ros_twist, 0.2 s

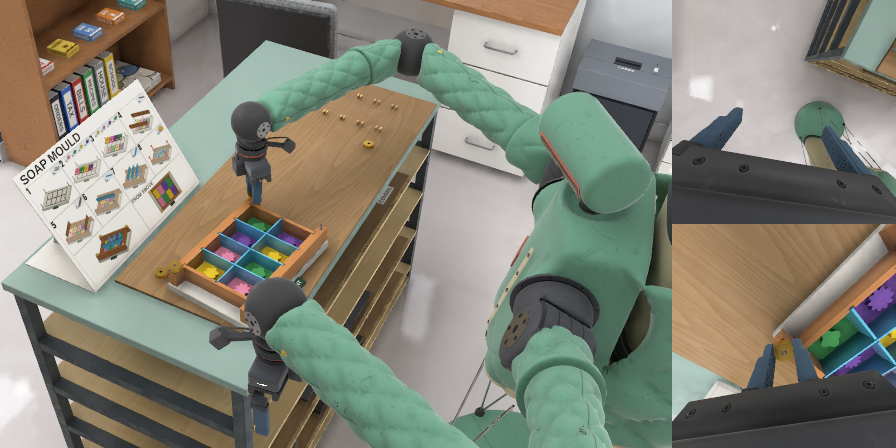R 775 -111 82, -1 0 -100, -69 72 0, 25. L 467 509 263, 0 0 -100, 0 -100 0, 110. Base. Camera 202 1159 1289, 20 -70 -68, -95 -32 5

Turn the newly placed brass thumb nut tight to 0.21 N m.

right_twist: {linear: {x: 0.000, y: 0.000, z: 0.000}, angular: {x: 0.02, y: 0.00, z: -2.03}}
right_gripper: {position: 0.018}
left_twist: {linear: {x: 0.000, y: 0.000, z: 0.000}, angular: {x: 0.00, y: 0.00, z: 0.00}}
left_gripper: {position: 0.110}
cmd_vel: {linear: {x: 0.000, y: 0.000}, angular: {z: 0.00}}
